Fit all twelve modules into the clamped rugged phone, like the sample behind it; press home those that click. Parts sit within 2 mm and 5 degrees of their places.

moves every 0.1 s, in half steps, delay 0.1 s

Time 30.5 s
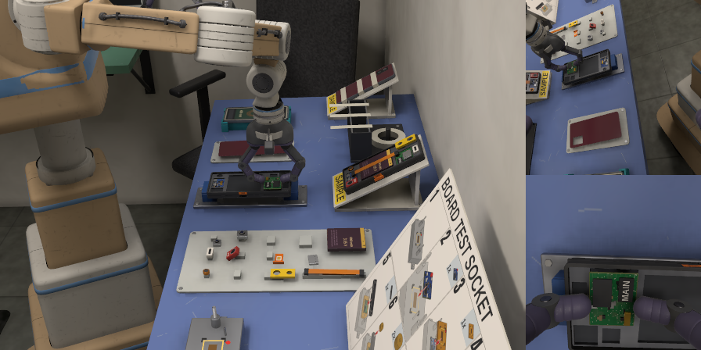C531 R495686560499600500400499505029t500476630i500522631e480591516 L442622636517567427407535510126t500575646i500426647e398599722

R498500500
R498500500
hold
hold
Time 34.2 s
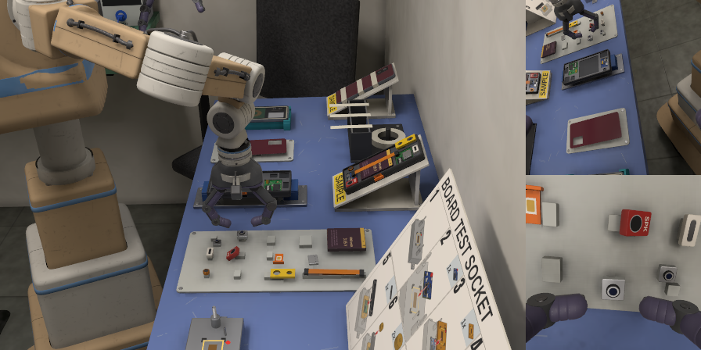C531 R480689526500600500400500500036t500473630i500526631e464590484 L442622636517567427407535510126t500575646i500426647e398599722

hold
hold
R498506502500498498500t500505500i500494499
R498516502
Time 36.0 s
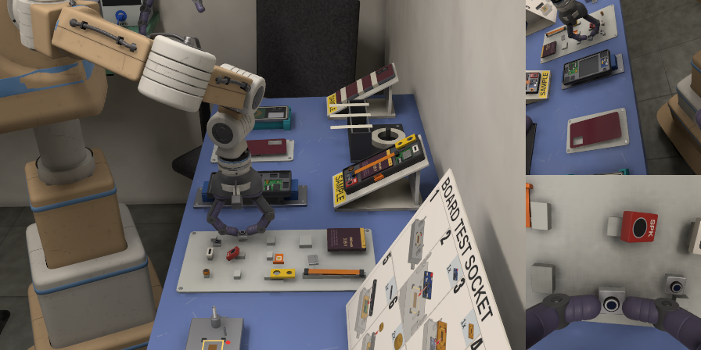C531 R479694526500600500400500500014t500483630i500514630e465592485 L442622636517567427407535510126t500575646i500426647e398599722

R499480504
R503466516t500505498i500493497
R513456532500502500500t500506498i500492497
R526458558i500492496e539480551
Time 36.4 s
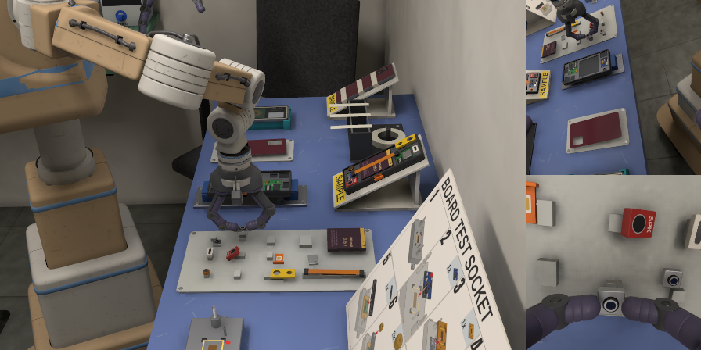C531 R480690528501600500400501500014t500483630i500514630e465591485 L442622636517567428407535510126t500575646i500426647e398599722

R536466577500504500500i500491496
R545474595500504500500
R547482603500504500500
R545490601
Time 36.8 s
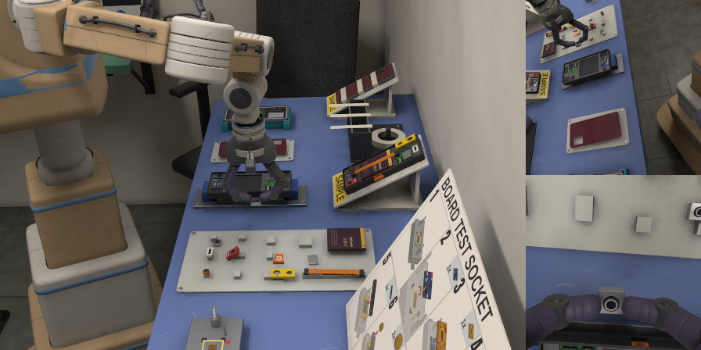C531 R488683543500600500400500502014t500483630i500514631e474588498 L442622636517567428407535510126t500575646i500426647e398599722

R541496594500502500500
R537502582500504500500
R532506567
R522508547
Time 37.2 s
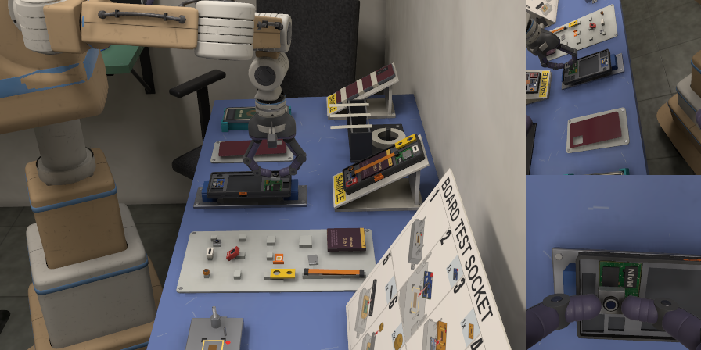C531 R497683562499600500400499505014t500483630i500513631e480589518 L442622636517567428407535510126t500575646i500426647e398599722

R511510526
R502506510
R498502502
hold
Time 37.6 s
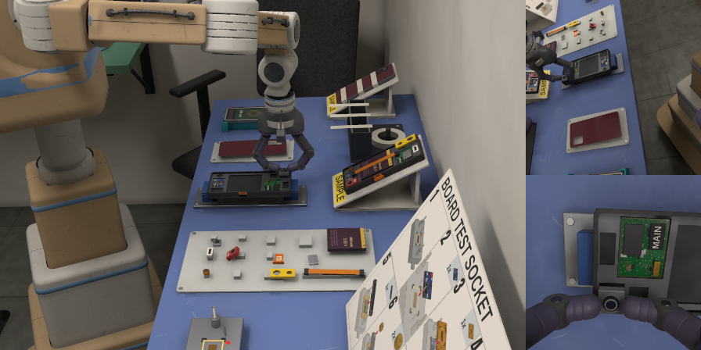C531 R500685569499600500400499505014t500483630i500513631e481590526 L442622637517567427407535510126t500575646i500426647e398599722

hold
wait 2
R500496498
hold
hold
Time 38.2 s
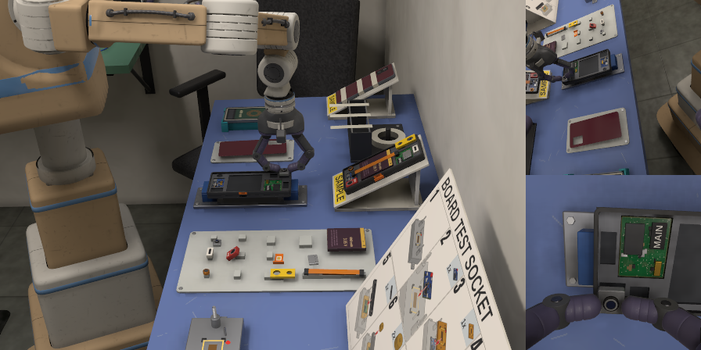C531 R501685570500600500400500505014t500483630i500513631e481591526 L442622637517567427407535510126t500575646i500426647e398599722

hold
R496500499502502498500
R494504499
R496504499
R498504498500500498500
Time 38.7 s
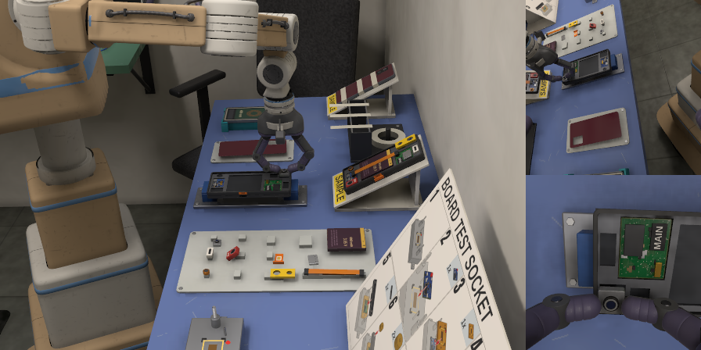C531 R500686569501600501400501506014t500483630i500513631e481591525 L442622636517567427407535510126t500575646i500426647e398599722

R498504498
hold
hold
hold
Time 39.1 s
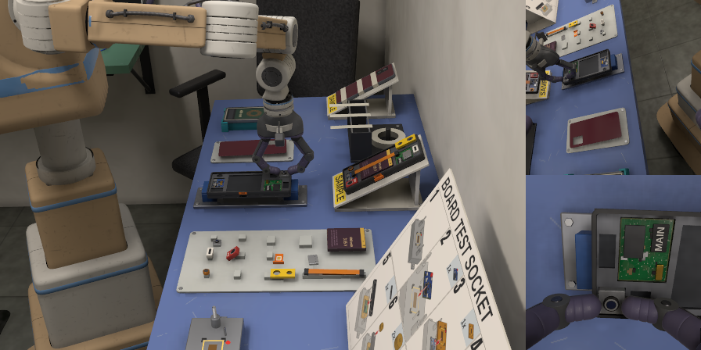C531 R500687569502600500400502506014t500483630i500514631e481592525 L442622637517567427407535510126t500575646i500426647e398599722

Rt500503499i500495498
Rt500500501i500499500
Rt500498500i500502500
Rt500496500i500504500
hold
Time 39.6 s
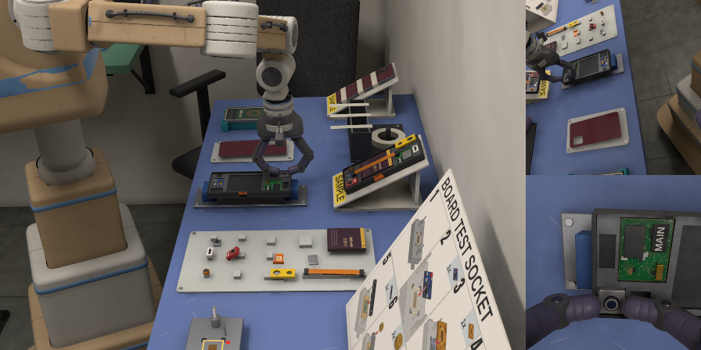C531 R500687569502600500400502506014t500483630i500514631e481592525 L442622637517567427407535510126t500575646i500426647e398599722

Rt500497500
Rt500498501
Rt500498501
R498494498
R498486498t500498501
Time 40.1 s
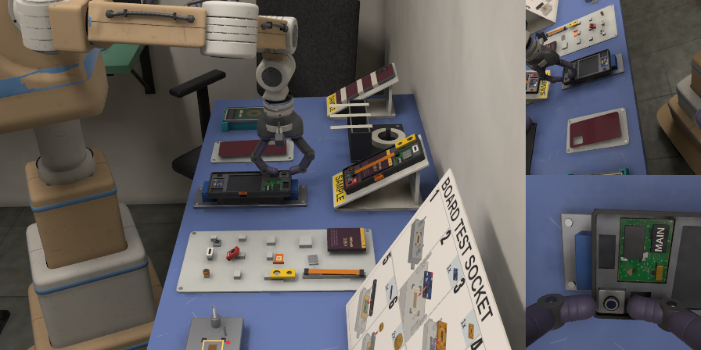C531 R500687569502600500400501506021t500480630i500518631e481592525 L442622636517567427407535510126t500575646i500426647e398599722

R499480494t500501500i500501500
R500480482i500501499
R504482460500498500500t500502499
R508484439500496500500e495482456
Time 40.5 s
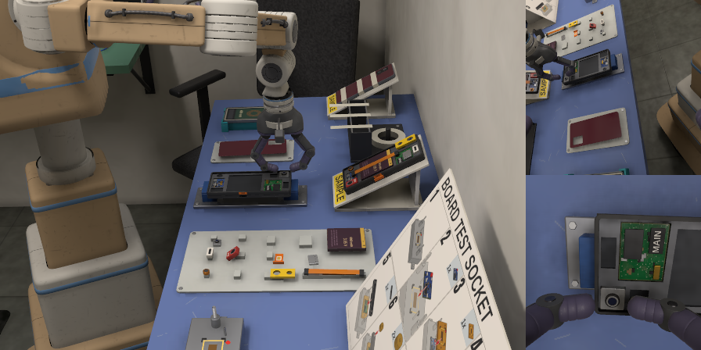C531 R501684568502600500400502506022t500479631i500518631e481590523 L442622637517567427407535510126t500575646i500426647e398599722

R515488420500496500500t500501500
R518492405500494500500t500501500
R518496395500494502500
R519500390498494502500
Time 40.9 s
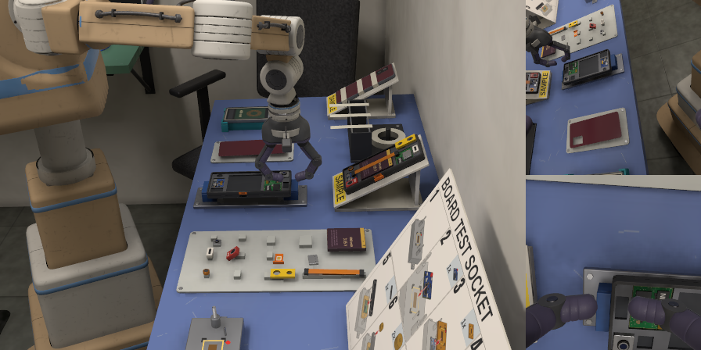C531 R504682552502600501400502502021t500480630i500518630e479587510 L442622636517567427407535510126t500575646i500426647e398599722

R519504390498494500500
R517508393498494500500
R517512399
R516516405498496500500
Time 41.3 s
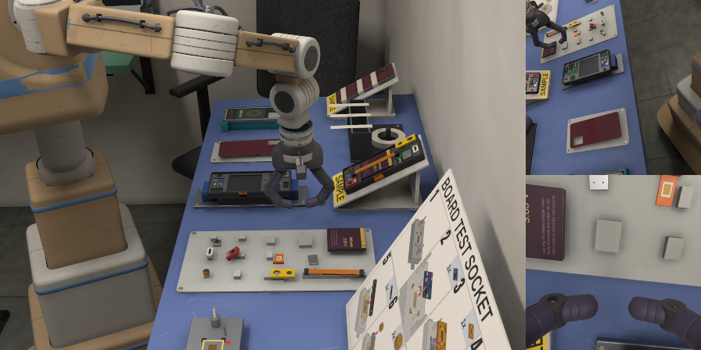C531 R508683529500600501400500498021t500481630i500518630e473587497 L442622636517567427407535510126t500575646i500426647e398599722

R513520422500496500500
R510524439500496498500
R507526454
R503526473498498498500
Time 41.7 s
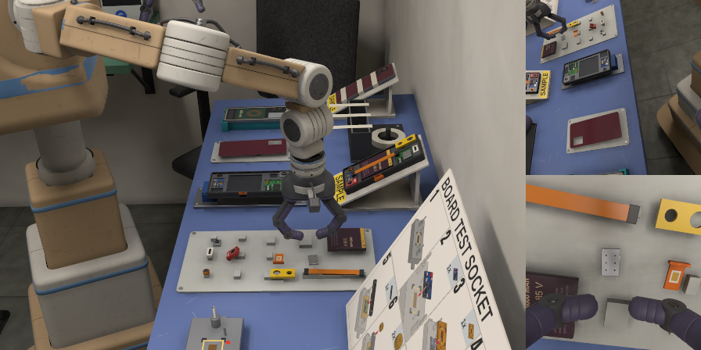C531 R511689511500600501400500495021t500481630i500518630e470589491 L442622636517567428407535510126t500575646i500426647e398599722

R500520488
R497508496
hold
hold
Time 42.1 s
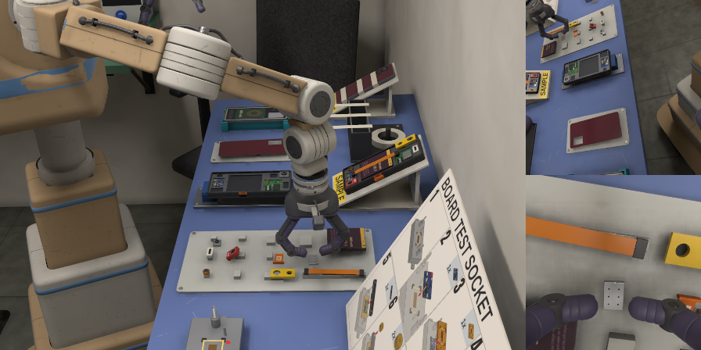C531 R512693507500600500400500494021t500481630i500518630e470592492 L442622636517567428407535510126t500575646i500426647e398599722

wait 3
R496496503
R497496505
hold
hold
